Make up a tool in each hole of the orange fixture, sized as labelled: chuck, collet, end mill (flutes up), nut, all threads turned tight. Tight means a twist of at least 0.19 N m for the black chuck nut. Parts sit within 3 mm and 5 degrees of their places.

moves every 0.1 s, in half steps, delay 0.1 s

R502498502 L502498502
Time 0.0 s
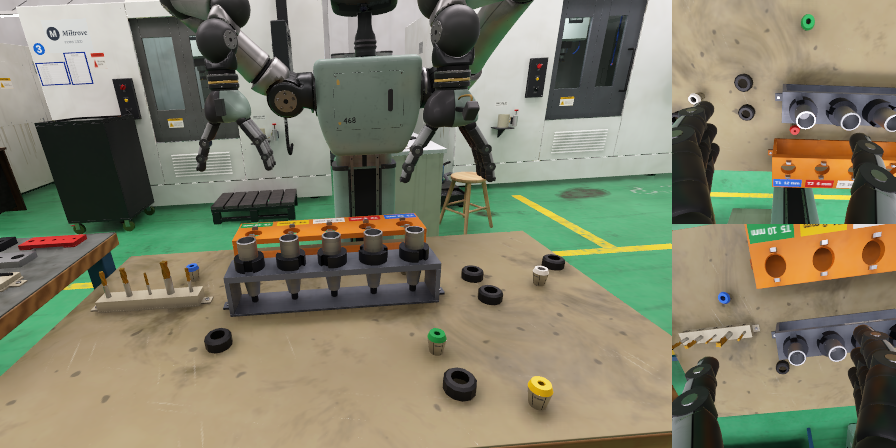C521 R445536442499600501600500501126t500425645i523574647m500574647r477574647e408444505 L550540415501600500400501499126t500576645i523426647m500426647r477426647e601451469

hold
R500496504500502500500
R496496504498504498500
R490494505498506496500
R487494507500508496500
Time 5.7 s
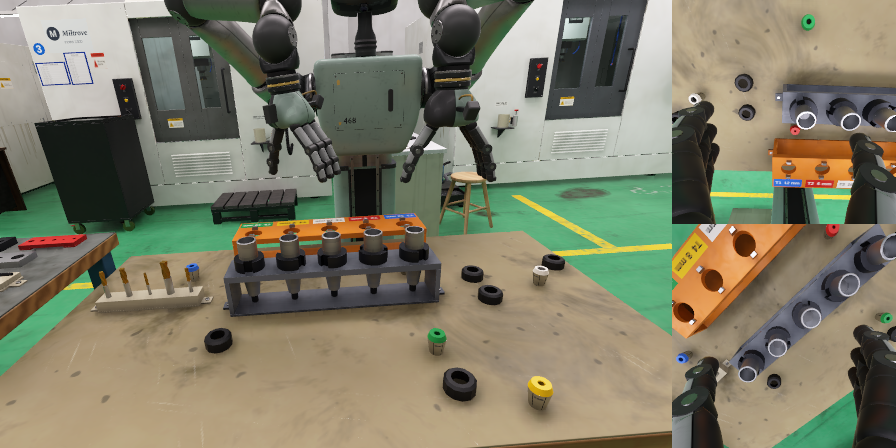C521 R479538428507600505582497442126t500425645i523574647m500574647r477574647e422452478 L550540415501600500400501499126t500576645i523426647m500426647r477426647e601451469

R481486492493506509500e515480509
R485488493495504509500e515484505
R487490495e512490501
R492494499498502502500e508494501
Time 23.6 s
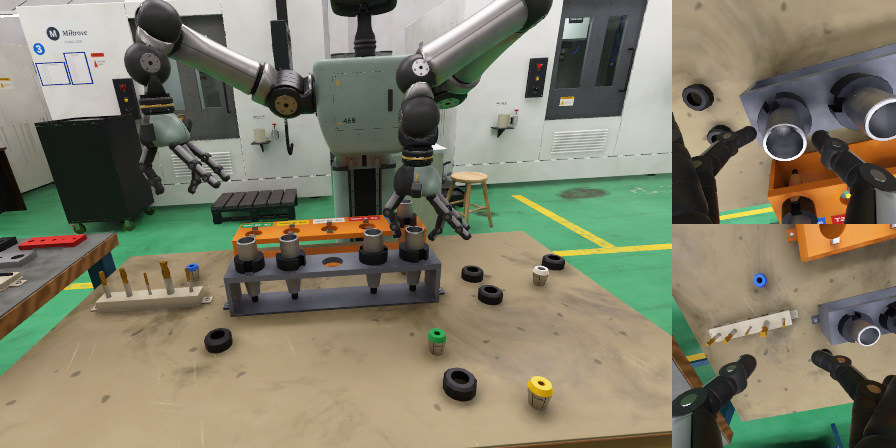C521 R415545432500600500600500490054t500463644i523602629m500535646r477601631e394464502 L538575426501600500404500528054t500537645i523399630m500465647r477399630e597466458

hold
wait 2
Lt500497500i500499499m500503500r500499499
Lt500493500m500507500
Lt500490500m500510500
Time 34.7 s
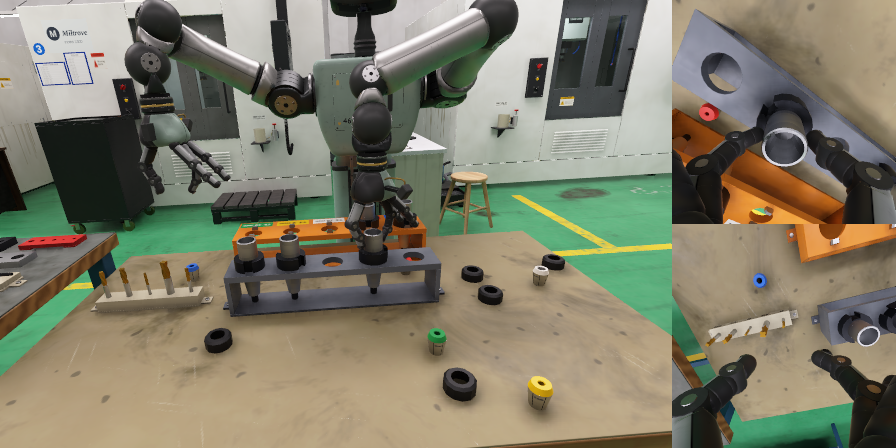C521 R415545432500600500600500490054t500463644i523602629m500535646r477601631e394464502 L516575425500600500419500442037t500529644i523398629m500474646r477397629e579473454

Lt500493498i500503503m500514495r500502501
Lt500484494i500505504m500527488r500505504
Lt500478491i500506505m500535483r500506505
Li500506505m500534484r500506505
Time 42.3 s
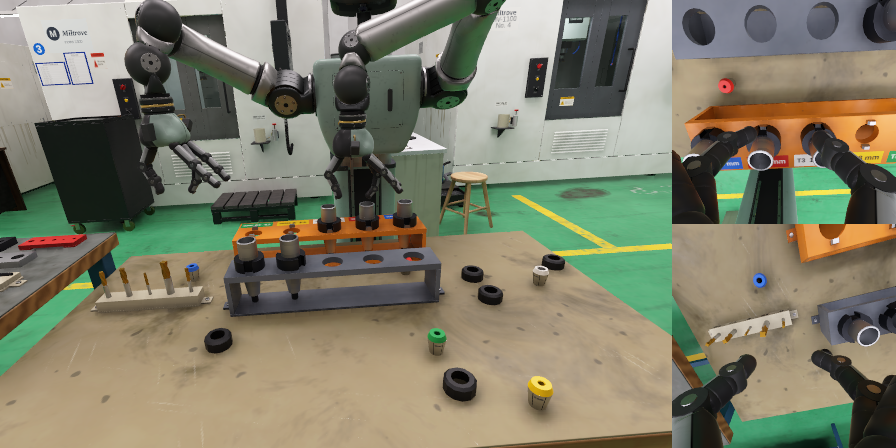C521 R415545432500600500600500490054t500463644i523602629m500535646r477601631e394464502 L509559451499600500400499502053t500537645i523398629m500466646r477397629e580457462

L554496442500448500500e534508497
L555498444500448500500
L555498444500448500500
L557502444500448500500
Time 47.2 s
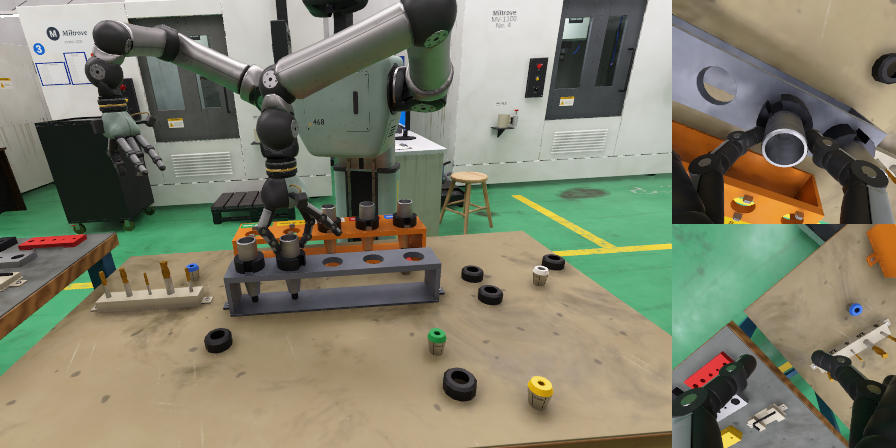C521 R366545478500600500587500451054t500463644i523602629m500535646r477601631e375464550 L472575422500600500409500458036t500528646i523398629m500475647r477397629e541473425

Lt500479492i500506505m500532485r500506505
Lt500477491i500506505m500534484r500507506
Lt500475490i500506505m500536483r500506505
Li500506505r500506505
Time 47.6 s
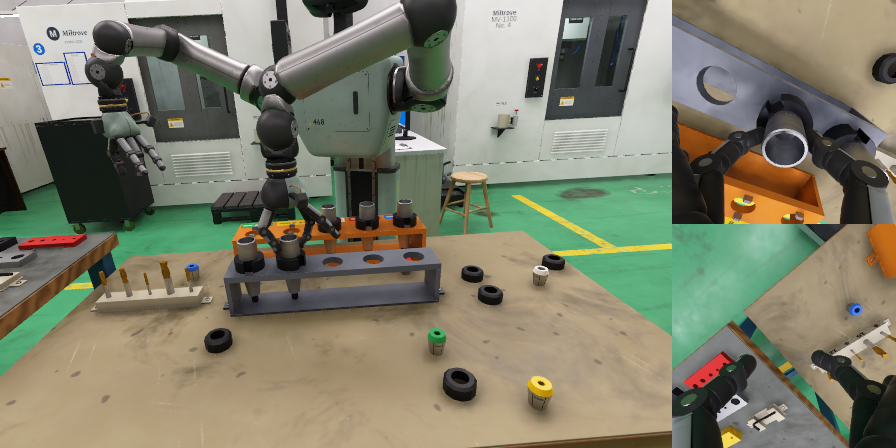C521 R366545478500600500587500451054t500463644i523602629m500535646r477601631e375464550 L472576422500600500409500458033t500527645i523403634m500476646r477403634e541473425

L504494500i500507505r500507505
L504470502i500507504
L502442502i500506504
L500408502i500507504r500503502
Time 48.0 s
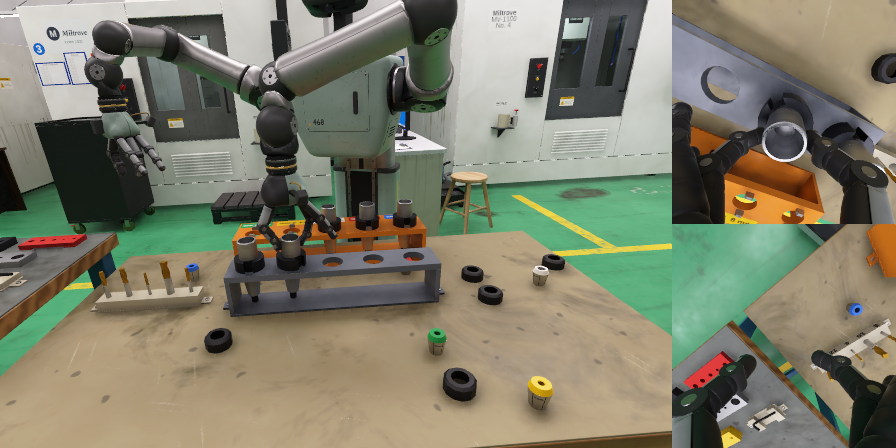C521 R366545477500600500587500451054t500463644i523602629m500535646r477601631e375464550 L472572422501600500409501458029t500526644i523412640m500478646r477410639e542472426

L500388502498502502500t500477491i500506504m500530485r500504502
L497398508500508502500t500488497i500504502m500509498e505442530
L490414519500518500500t500508505i500485489m500482510r500488491
L483442528500520500500i500484489
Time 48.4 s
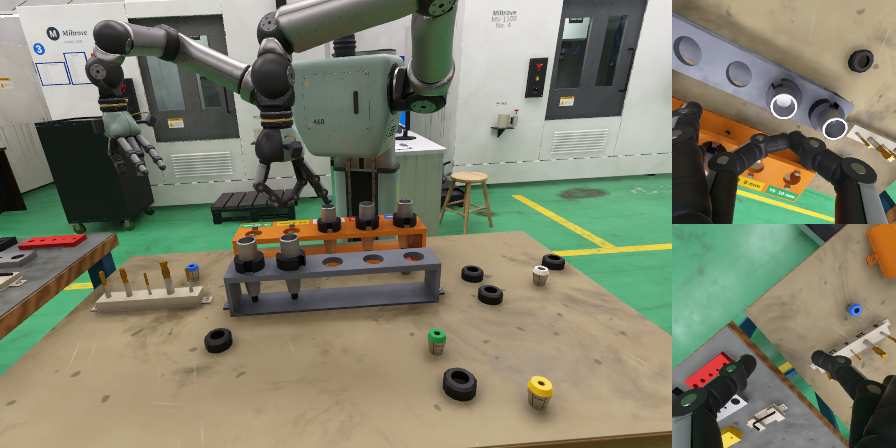C521 R366545478500600500587500451054t500463644i523602629m500535646r477601631e375464550 L472551423500600500408500462000t500511641i523417643m500499639r477414641e545461431

L490476521502512500500r500488491
L501496506i500491493r500493494
L504500500500500500500
Li500497497
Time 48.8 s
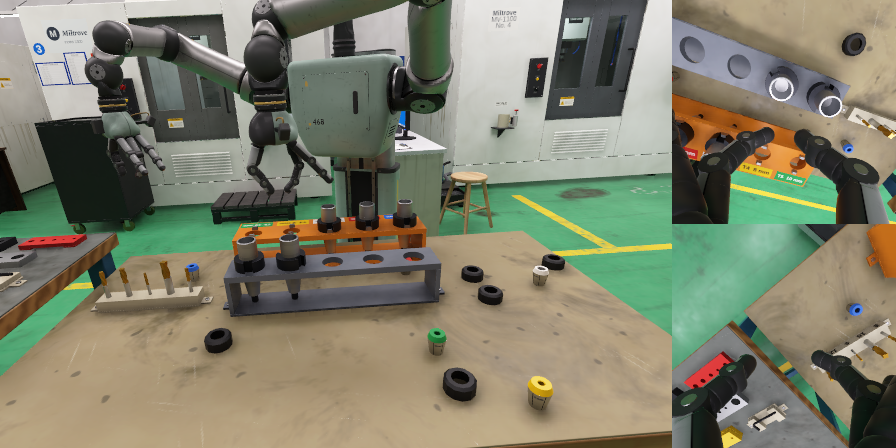C521 R366545478500600500587500451054t500463644i523602629m500535646r477601631e375464550 L469546427500600500405500469019t500519645i523399631m500483647r477399630e543456434

hold
Lm500499500
L506508497500496500500t500504500m500496500
L509524491500488500500t500508500m500492500
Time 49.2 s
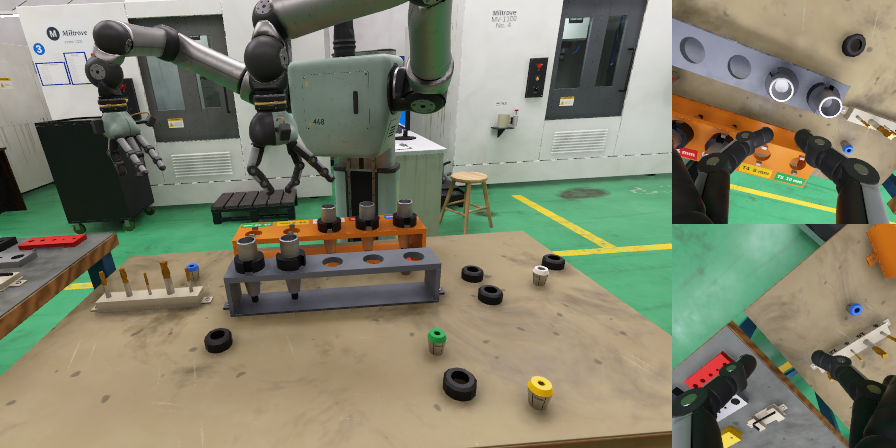C521 R366545478500600500587500451054t500463644i523602629m500535646r477601631e375464550 L469546427500600500405500469020t500520645i523398629m500482647r477398629e543456434

L513544485500482500500t500510500m500490500
L514558482500478500500t500512500m500489500
L513556487500480500500t500511500m500490500
L509546491500484500500
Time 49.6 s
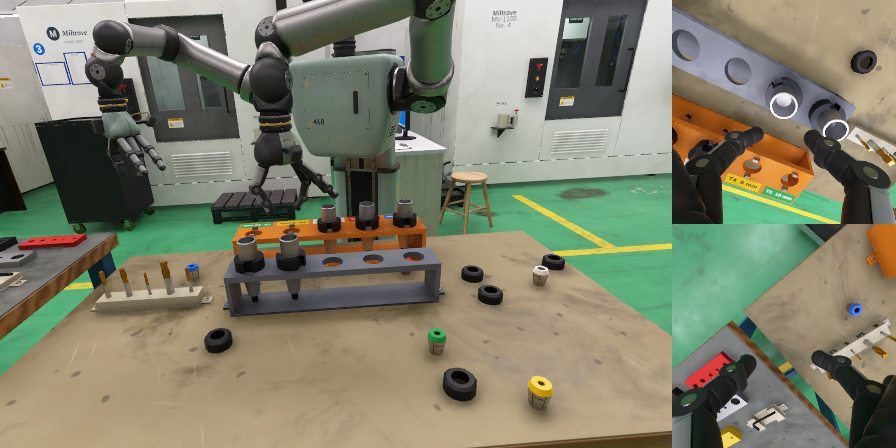C521 R366545478500600500587500451054t500463644i523602629m500535646r477601631e375464550 L472557423500600500410500455043t500531645i523398629m500470647r477398629e544462430

L506526497498490500500
Lm500498500
L502500502
hold
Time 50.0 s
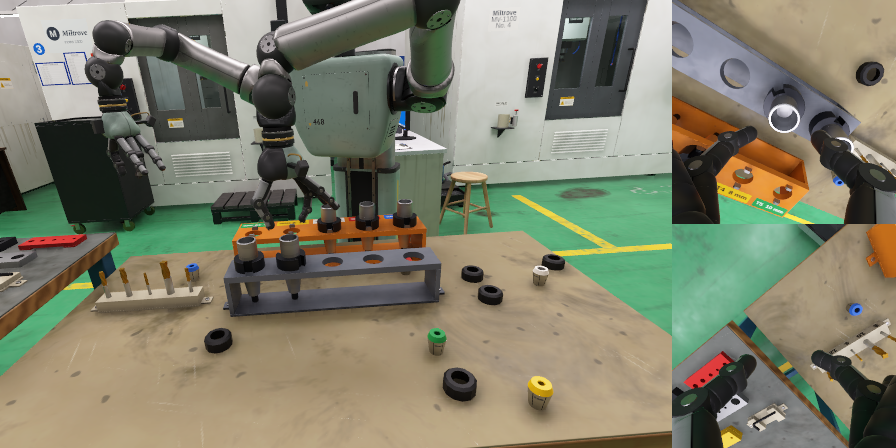C521 R366545478500600500587500451054t500463644i523602629m500535646r477601631e375464550 L472562422500600500413500450053t500536645i523398629m500466647r477398629e544466428

hold
L502514500
L504538500502500502500
L504550500
L504548502
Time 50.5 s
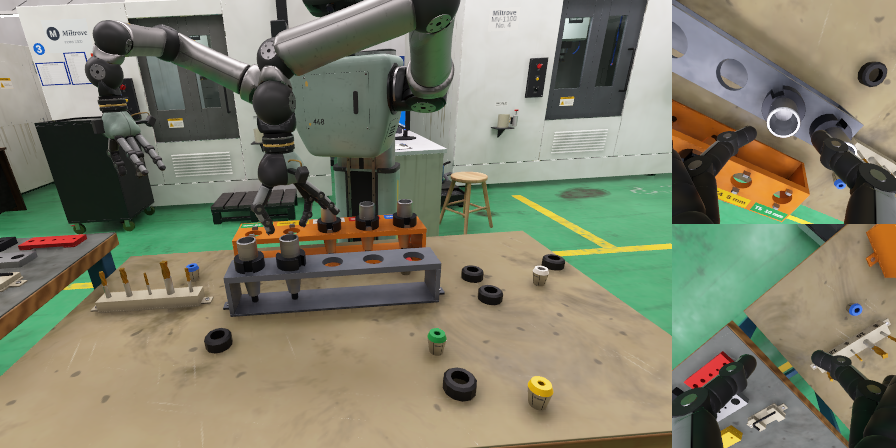C521 R366545478500600500587500451054t500463644i523602629m500535646r477601631e375464550 L472566422500600500413500450053t500536645i523398629m500465647r477398629e543468427

L502540502
L502528502
L502516502
hold
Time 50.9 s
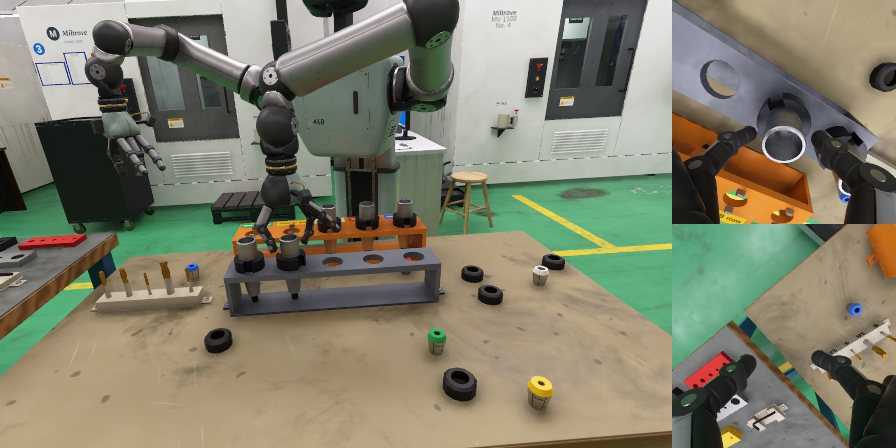C521 R366545478500600500587500451054t500463644i523602629m500535646r477601631e375464550 L472575422500600501413500450053t500536645i523398629m500465647r477398629e542474425

hold
Lt500499500m500501500
Lt500496500m500504500
Lt500492500m500508500
Lt500490500m500510500
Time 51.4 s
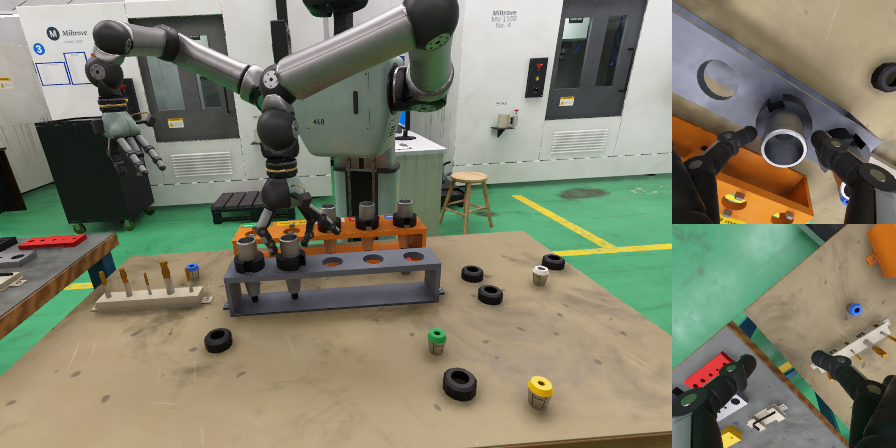C521 R366545478500600500587500451054t500463644i523602629m500535646r477601631e375464550 L472576422500600501413500450052t500536645i523398629m500466647r477398629e542474425

Lt500488500m500512500
Lt500497500m500502499
Lt500494498i500502502m500511496r500502502
Lt500485495i500505504m500525490r500506505
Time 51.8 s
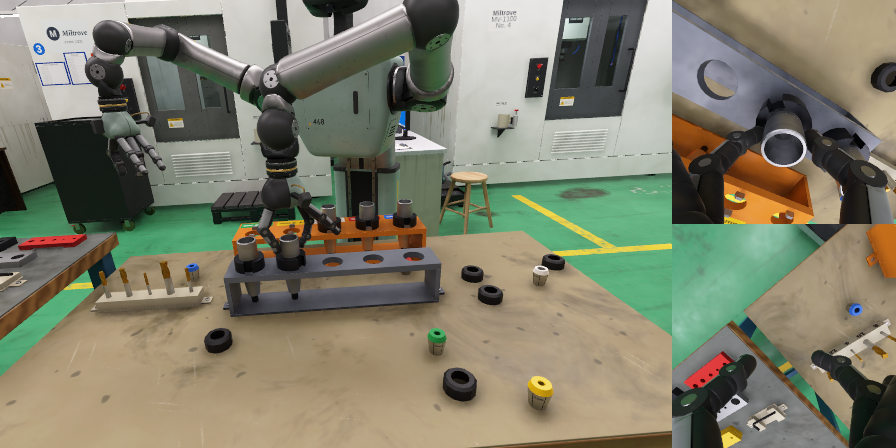C521 R366545478500600500587500451054t500463644i523602629m500535646r477601631e375464550 L472575422500600501413500450036t500528645i523398629m500474647r477398629e542474425

Lt500477490i500506505m500536483r500506505
Lt500478491i500506505m500535484r500506505
Lt500476491i500506505m500536484r500506505
L502492502i500507505r500507505
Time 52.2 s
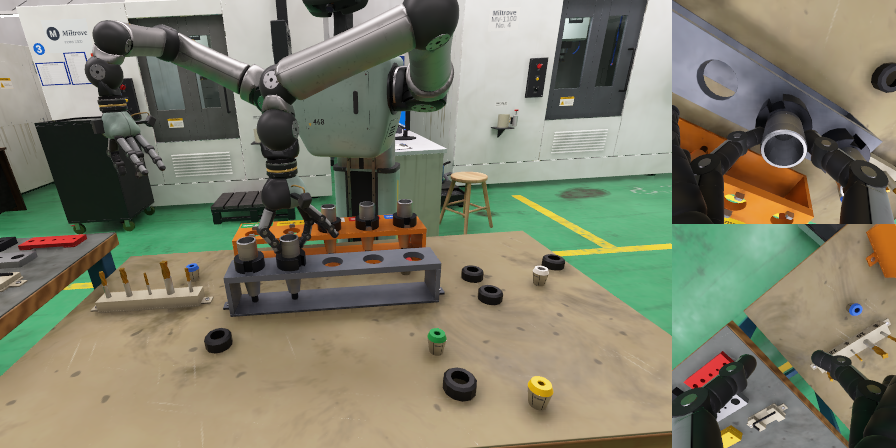C521 R366545478500600500587500451054t500463644i523602629m500535646r477601631e375464550 L472576422500600501413500450033t500526644i523404634m500476646r477404635e542474425

L502470502i500507504r500507505
L502442502t500477491i500507504r500506504e503464514
L502408502i500507504m500536483r500506503
L502384504i500507504r500504502
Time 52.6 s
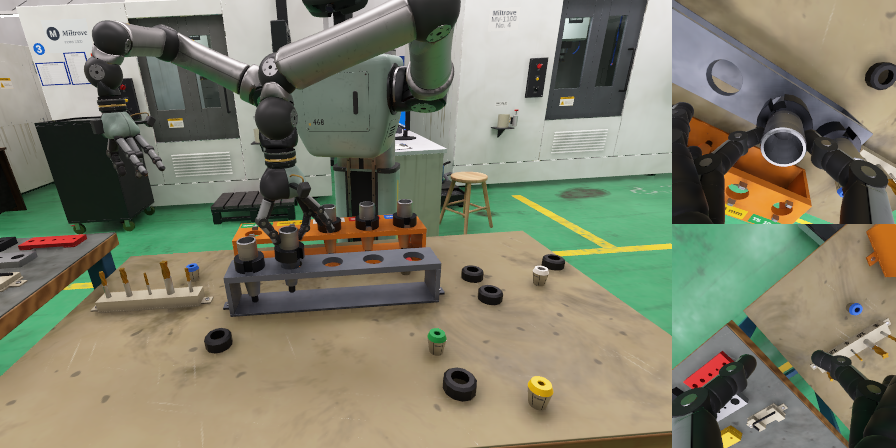C521 R366545477500600500587500451054t500463644i523602629m500535646r477601631e375464550 L472569422500600501413500450032t500526644i523412640m500476647r477412640e543471426

L497384510500508500500i500507504r500504502
L488400521500518500500i500507503r500505502e490432543
L474426541500528500500e474440545
L462448562500534500500r500504502e464460538
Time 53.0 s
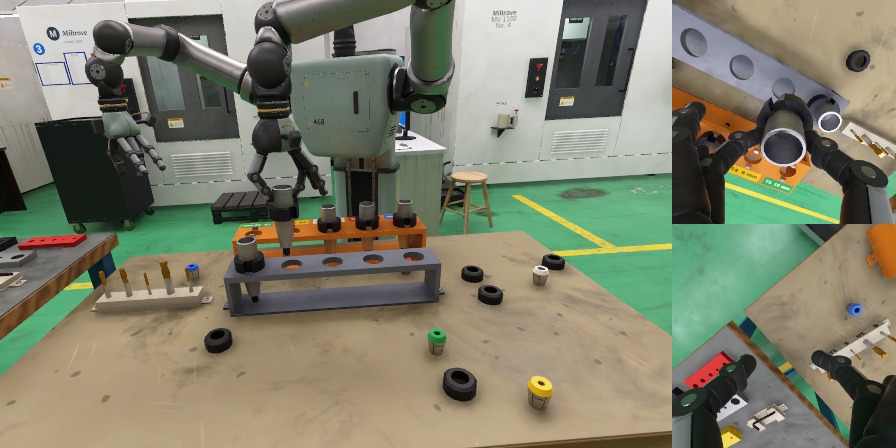C521 R366545477500600500587500451054t500463644i523602629m500535646r477601631e375464550 L470547425500600500409500458032t500526644i523421644m500476647r477418643e544457433

L455468575500536500500r500503502e457476530
L453478575500538502500e453484529
L453484577500538502500e451486531
L453486577500538502500e449488533
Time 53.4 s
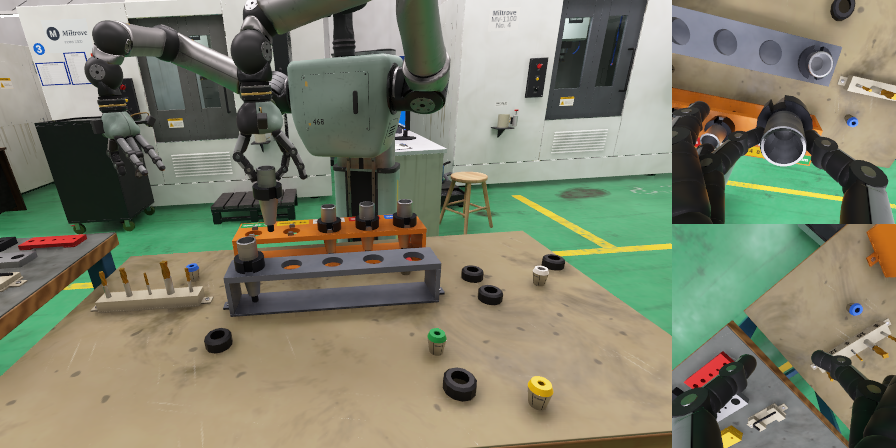C521 R366545478500600500587500451054t500463644i523602629m500535646r477601631e375464550 L460542441500600501401500486032t500526644i523423645m500476647r477422645e536451440

L453490577500536500500e447494533
L453496577500536502500e445496534
L453504575500538502500e444506528
L457512571500536502500
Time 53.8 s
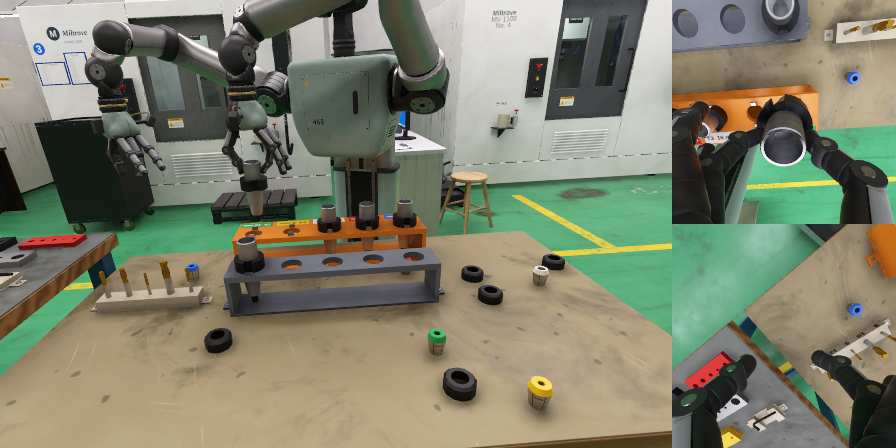C521 R366545478500600500587500451054t500463644i523602629m500535646r477601631e375464550 L449542457500600500401500514032t500526644i523423645m500476647r477422646e525449447

L471524553500530500500
L485530532500524500500
L495518513500512502500
L502500504
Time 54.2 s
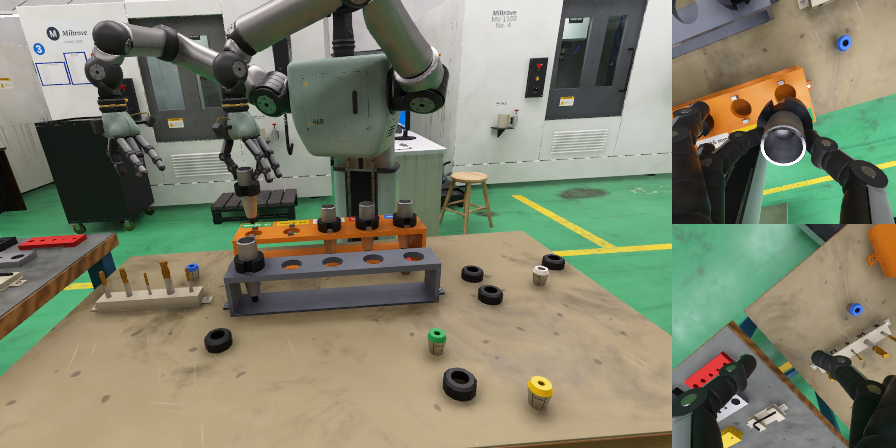C521 R366545478500600500587500451054t500463644i523602629m500535646r477601631e375464550 L443549467501600501406501534032t500526644i523423645m500476647r477422646e515452451

hold
hold
hold
hold
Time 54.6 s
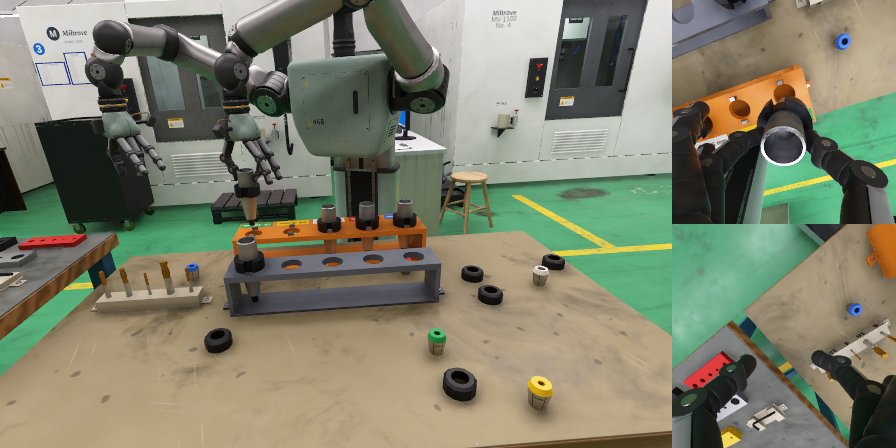C521 R366545477500600500587500451054t500463644i523602629m500535646r477601631e375464550 L443549467500600501406500534032t500526644i523423645m500476647r477422646e515453451

L502516500500498500500
L504540500498496500500
L504552500498496500500
L504554500498496500500
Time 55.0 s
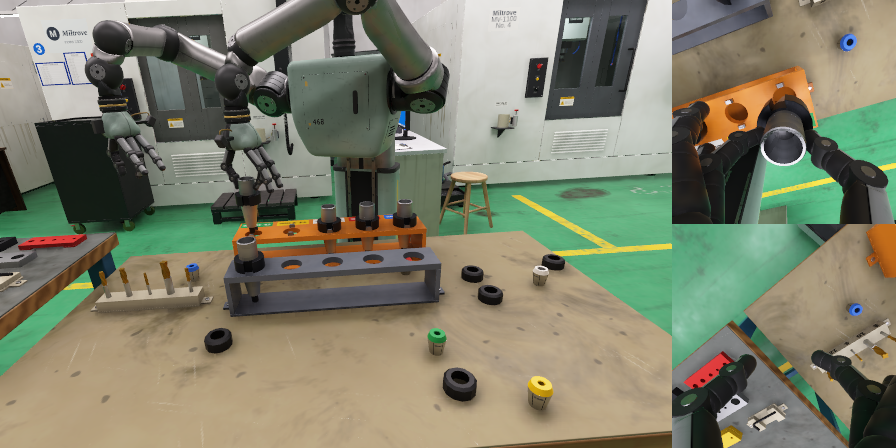C521 R366545478500600500587500451054t500463644i523602629m500535646r477601631e375464550 L443556467500600500406500533032t500526644i523423645m500476647r477422646e513455450

L504558502
L502556504
L504544502
L504530502
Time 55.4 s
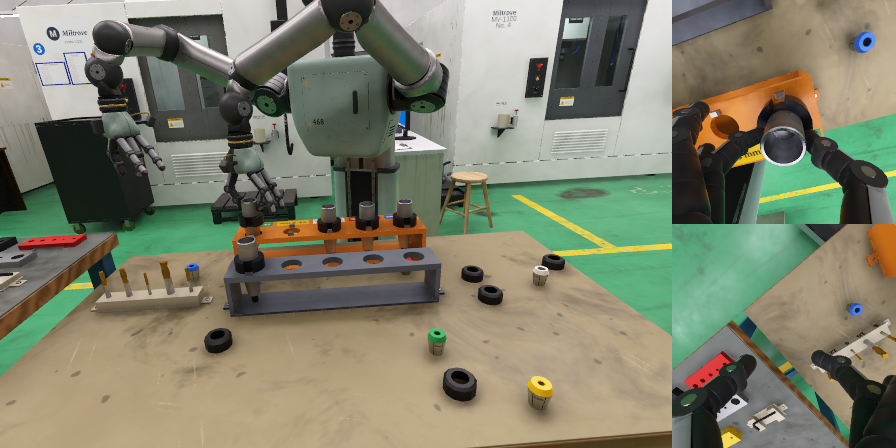C521 R366545478500600500587500451054t500463644i523602629m500535646r477601631e375464550 L443570467501600500405501531032t500526644i523423645m500476647r477422646e509463447

L504516502
L504510502
L504508500
L504512498500498500500
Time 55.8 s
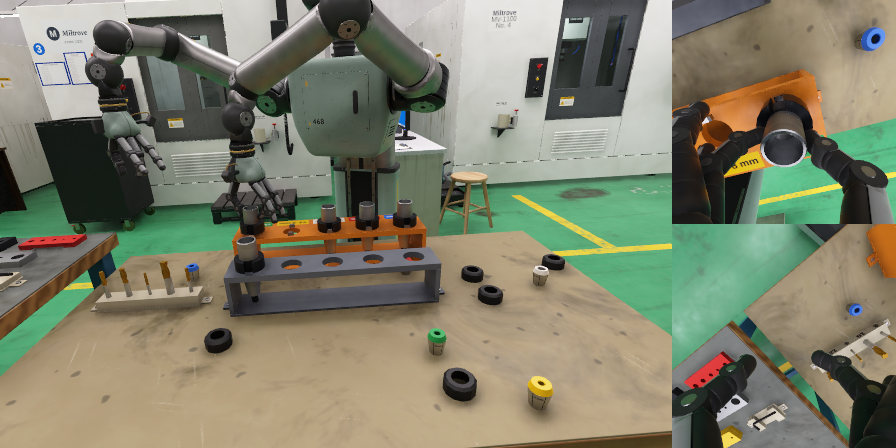C521 R366545478500600500587500451054t500463644i523602629m500535646r477601631e375464550 L443574468500600500405500532032t500526644i523423645m500476646r477422646e508467446

hold
L503508492
hold
L504498498
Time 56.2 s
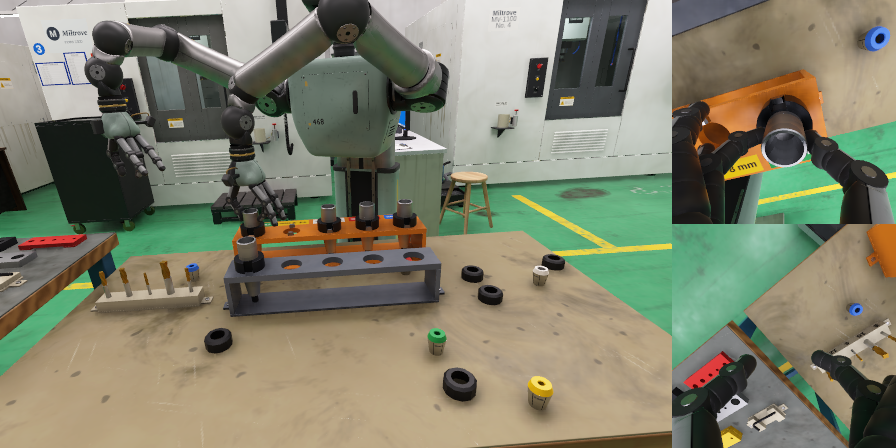C521 R366546477500600500587500451054t500463644i523602629m500535646r477601631e375464550 L443576468500600500405500531032t500526644i523423645m500476646r477422646e507468446

L504492502
hold
L502494500
hold
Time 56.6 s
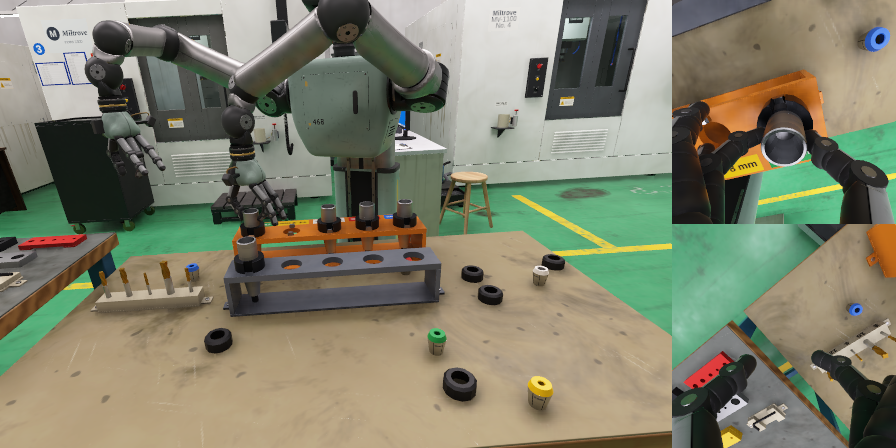C521 R366545477500600500587500451054t500463644i523602629m500535646r477601631e375464550 L443575468500600500405500531032t500526644i523423645m500476646r477422646e507468446

hold
L502492502
hold
hold
hold
